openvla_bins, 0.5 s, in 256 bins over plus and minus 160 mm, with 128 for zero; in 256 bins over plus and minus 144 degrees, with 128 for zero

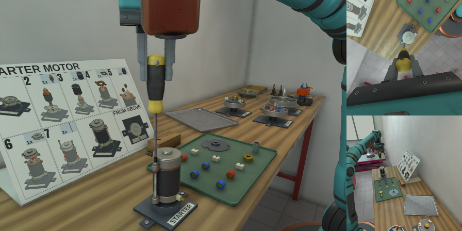R -29 -70 400, -2 96 29, 98 -4 20, 30. Camera 339, 3 -96 -29

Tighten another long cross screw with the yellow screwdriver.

126 128 129 127 178 143 53
